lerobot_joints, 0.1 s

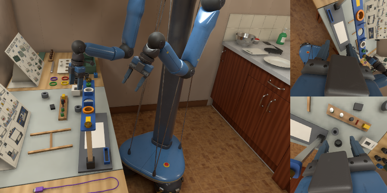R joints 21 4 105 1 -100 -8, 466 -362 176, 16 -5 -99, -22 -98 1, 70. L joints -17 13 122 9 -107 36, 516 42 338, 38 -28 -88, 17 -92 37, 57. Torso joints 820. Base. Camera 1264 504 813, -76 -39 -52, -50 86 8
{"right_j1.pos": 21.0, "right_j2.pos": 4.4, "right_j3.pos": 105.1, "right_j4.pos": 0.7, "right_j5.pos": -100.1, "right_j6.pos": -8.4, "right_grip.pos": 75, "left_j1.pos": -17.4, "left_j2.pos": 12.6, "left_j3.pos": 121.9, "left_j4.pos": 9.3, "left_j5.pos": -107.3, "left_j6.pos": 36.3, "left_grip.pos": 60, "t1.pos": 819.8, "forward.pos": 0.0, "left.pos": 0.0, "turn_left.pos": 0.0}

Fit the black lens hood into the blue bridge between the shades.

{"right_j1.pos": 21.4, "right_j2.pos": -1.9, "right_j3.pos": 104.7, "right_j4.pos": 0.9, "right_j5.pos": -93.2, "right_j6.pos": -8.2, "right_grip.pos": 75, "left_j1.pos": -17.4, "left_j2.pos": 12.6, "left_j3.pos": 121.8, "left_j4.pos": 9.3, "left_j5.pos": -107.3, "left_j6.pos": 36.3, "left_grip.pos": 60, "t1.pos": 819.8, "forward.pos": 0.0, "left.pos": 0.1, "turn_left.pos": 0.0}
